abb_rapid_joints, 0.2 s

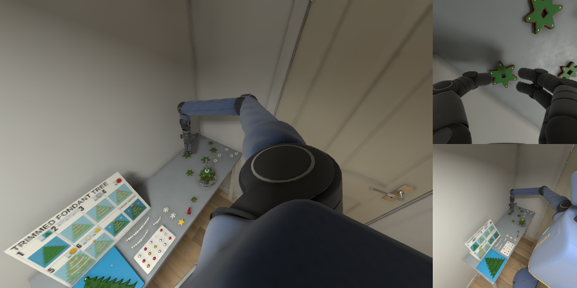R joints 63 60 -78 73 -74 -8 -32, 758 -636 67, -1 2 -100, -67 74 2, 46, tips 0 -35 159, 15 33 160, -15 33 161. Torso joints 899. Base. Head -55 43. Camera 107 -79 900, 42 -60 -68, -82 -57 0
MoveAbsJ [62.8,60.3,-78.1,73.0,-74.4,-7.9,-32.3], vmax, fine, tool0;
g_MoveTo 45.5;
Set_thumb [0.0,-34.9,158.9];
Set_index [15.2,32.8,159.7];
Set_middle [-15.2,33.5,160.7];
Set_torso [898.8];
Set_base [0.0,0.0,0.0];
Set_head [-55.3,42.6];

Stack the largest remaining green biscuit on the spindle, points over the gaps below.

MoveAbsJ [62.7,59.9,-78.5,72.7,-73.9,-8.9,-33.1], vmax, fine, tool0;
g_MoveTo 45.2;
Set_thumb [0.0,-35.0,159.2];
Set_index [15.2,33.4,159.7];
Set_middle [-15.2,33.6,160.6];
